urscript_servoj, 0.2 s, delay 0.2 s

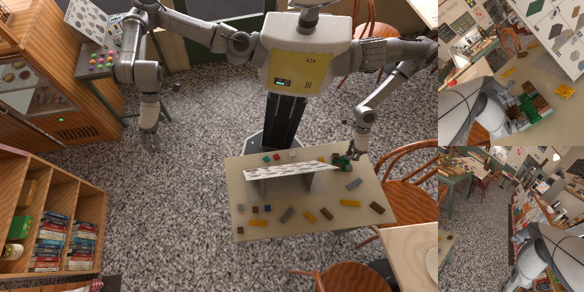R joints 62 112 -55 112 -83 56 -157, 502 -439 557, 0 0 -100, 100 0 0, 104, tips 9 -10 133, 25 112 135, 6 113 135, -11 113 131. L joints -50 55 -32 120 -43 -37 95, 164 384 73, 0 0 -100, -98 -21 0, 26, tips 15 -29 134, 26 -71 135, 6 -71 135, -11 -47 60. Torso joints 870. Base. Camera 834 -46 1268, -42 -21 -88, -26 96 -11
servoj([1.0884, 1.9536, -0.9556, 1.9568, -1.4408, 0.9750, -2.7323]) # right
rq_move(0) # right
set_thumb([0.009, -0.010, 0.133]) # right
set_index([0.025, 0.112, 0.135]) # right
set_middle([0.006, 0.113, 0.135]) # right
set_ring([-0.011, 0.113, 0.131]) # right
servoj([-0.8795, 0.9625, -0.5510, 2.0964, -0.7580, -0.6464, 1.6493]) # left
rq_move(192) # left
set_thumb([0.015, -0.029, 0.134]) # left
set_index([0.026, -0.071, 0.135]) # left
set_middle([0.006, -0.071, 0.135]) # left
set_ring([-0.011, -0.047, 0.060]) # left
set_torso([0.870])
set_base([0.000, 0.000, 0.0000])

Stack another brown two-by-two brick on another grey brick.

servoj([1.0875, 1.9534, -0.9564, 1.9576, -1.4421, 0.9734, -2.7314]) # right
set_middle([0.007, 0.113, 0.135]) # right
servoj([-0.8690, 0.9540, -0.5547, 2.0719, -0.7672, -0.6348, 1.6609]) # left
rq_move(229) # left
set_thumb([0.016, -0.061, 0.122]) # left
set_index([0.023, -0.055, 0.130]) # left
set_middle([0.006, -0.055, 0.128]) # left
set_ring([-0.011, -0.046, 0.060]) # left
set_base([0.000, 0.000, -0.0003])
